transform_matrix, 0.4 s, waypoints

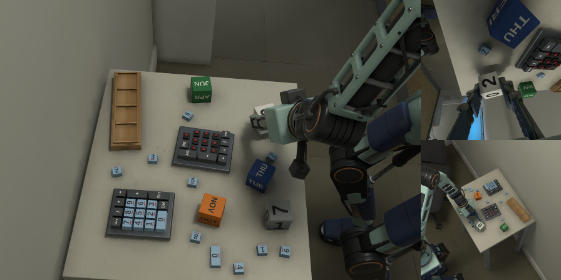R 417 37 55, 17 -61 -77, 95 32 -4, 39. Camera 564 632 800, -4 -58 -81, -100 -3 6
matrix: -0.269 0.947 0.175 0.417 0.723 0.318 -0.613 0.037 -0.636 -0.038 -0.771 0.055; gripper: 0.039

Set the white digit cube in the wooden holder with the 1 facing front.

matrix: -0.449 0.889 0.088 0.420 0.787 0.440 -0.432 0.033 -0.423 -0.125 -0.897 0.063; gripper: 0.030
